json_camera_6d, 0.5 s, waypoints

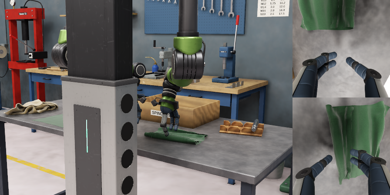R 102 139 1583, 9 95 31, 52 -31 80, 44, tips 0 -31 146, 12 30 146, -12 30 147. L -63 112 1686, 12 94 34, -56 34 -76, 23, tips 0 21 146, 12 -19 146, -12 -19 146. Base. Camera 458, 0 -99 -17
{"right": {"position": [0.102, 0.139, 1.583], "rotation": [-0.853, -0.091, 0.514, 0.515, -0.307, 0.800], "gripper": 0.044, "thumb": [0.000, -0.031, 0.146], "index": [0.012, 0.030, 0.146], "middle": [-0.012, 0.030, 0.147]}, "left": {"position": [-0.063, 0.112, 1.686], "rotation": [0.821, 0.100, -0.562, -0.559, 0.340, -0.756], "gripper": 0.023, "thumb": [0.000, 0.021, 0.146], "index": [0.012, -0.019, 0.146], "middle": [-0.012, -0.019, 0.146]}, "base": [0.000, 0.000, 0.000]}

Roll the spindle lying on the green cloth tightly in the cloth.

{"right": {"position": [0.103, 0.168, 1.589], "rotation": [-0.862, -0.088, 0.500, 0.503, -0.279, 0.818], "gripper": 0.044, "thumb": [0.000, -0.031, 0.146], "index": [0.012, 0.030, 0.146], "middle": [-0.012, 0.030, 0.147]}, "left": {"position": [-0.063, 0.112, 1.686], "rotation": [0.821, 0.100, -0.562, -0.559, 0.340, -0.756], "gripper": 0.023, "thumb": [0.000, 0.021, 0.146], "index": [0.012, -0.020, 0.146], "middle": [-0.012, -0.019, 0.146]}, "base": [0.000, 0.000, 0.000]}
